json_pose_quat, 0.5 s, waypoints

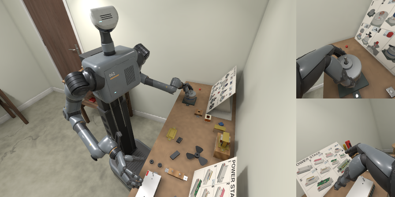R 461 -245 210, 77 50 -39, 61 -76 22, 96, tips 17 -13 122, 29 106 123, 6 107 125, -18 107 121. L 264 565 79, 44 15 -89, 27 -96 -3, 89, tips 17 5 123, 29 -101 124, 6 -100 125, -14 -43 56. Base. Camera 746 -434 897, -56 55 -62, 74 67 -7
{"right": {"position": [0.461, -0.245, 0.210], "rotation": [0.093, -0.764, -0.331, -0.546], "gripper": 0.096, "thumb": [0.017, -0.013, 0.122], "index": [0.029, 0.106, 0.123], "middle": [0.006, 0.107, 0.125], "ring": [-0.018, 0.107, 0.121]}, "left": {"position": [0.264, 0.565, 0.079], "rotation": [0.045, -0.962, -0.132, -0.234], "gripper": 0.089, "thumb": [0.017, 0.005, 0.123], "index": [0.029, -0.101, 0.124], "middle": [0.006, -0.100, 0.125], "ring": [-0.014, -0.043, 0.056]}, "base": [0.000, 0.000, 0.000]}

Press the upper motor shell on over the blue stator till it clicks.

{"right": {"position": [0.463, -0.240, 0.211], "rotation": [0.092, -0.765, -0.332, -0.544], "index": [0.029, 0.106, 0.124]}, "left": {"position": [0.266, 0.567, 0.072], "rotation": [0.035, -0.962, -0.136, -0.234], "gripper": 0.074, "thumb": [0.021, -0.059, 0.112], "index": [0.026, -0.067, 0.126], "middle": [0.006, -0.070, 0.122], "ring": [-0.013, -0.043, 0.056]}}
